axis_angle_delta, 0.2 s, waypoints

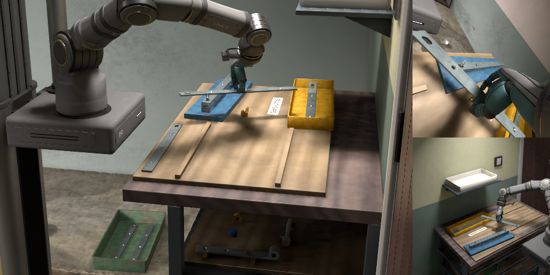R 443 155 90, 0 -2 -100, -42 91 -2, 8, tips 15 22 91, 14 54 92, 5 31 60. Base. Camera 714 -1591 622, -19 92 -35, 98 20 0

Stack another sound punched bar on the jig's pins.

position: -3.1 6.0 0.8; rotation: -0.02 0.01 1.00 24.5; gripper: 0.0; thumb: 0.0 1.2 -0.5; index: 0.2 -1.2 -0.6; middle: -0.1 0.0 -0.1
base: 0.0 0.0 0.0
